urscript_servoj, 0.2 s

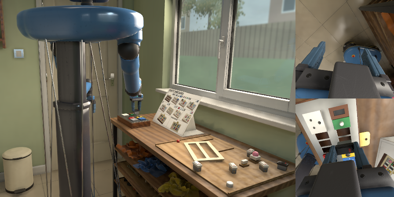R joints -19 41 58 0 -99 -32, 633 -28 104, 0 0 -100, 77 -63 0, 44. L joints 16 20 87 0 -108 -16, 535 350 76, 0 0 -100, 0 -100 0, 94. Torso joints 681. Base. Camera -1100 -760 548, 92 34 -18, 35 -94 2
servoj([-0.3249, 0.7095, 1.0206, 0.0036, -1.7291, -0.5598]) # right
rq_move(136) # right
servoj([0.2871, 0.3554, 1.5260, -0.0002, -1.8816, -0.2871]) # left
rq_move(0) # left
set_torso([0.681])
set_base([0.000, 0.000, 0.0000])

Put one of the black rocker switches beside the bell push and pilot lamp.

servoj([-0.3244, 0.7082, 1.0166, 0.0036, -1.7223, -0.5604]) # right
rq_move(163) # right
servoj([0.2873, 0.3557, 1.5250, 0.0000, -1.8810, -0.2873]) # left
set_base([0.000, 0.000, 0.0001])
